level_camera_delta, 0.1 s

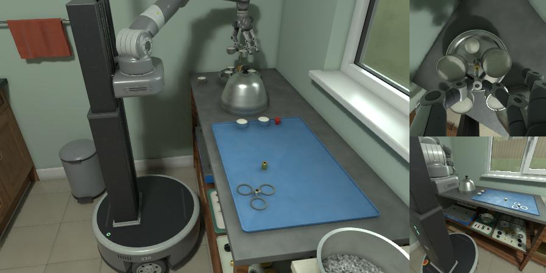R 204 514 1773, 0 100 0, 70 0 -71, 15, tips 0 -21 175, 30 95 176, 0 17 177, -30 95 176. Base. Camera 1508, -1 54 84, 100 2 0

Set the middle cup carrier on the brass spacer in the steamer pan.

R499504500500502500486t500519492i500500500m500470485r500500500 B500500500
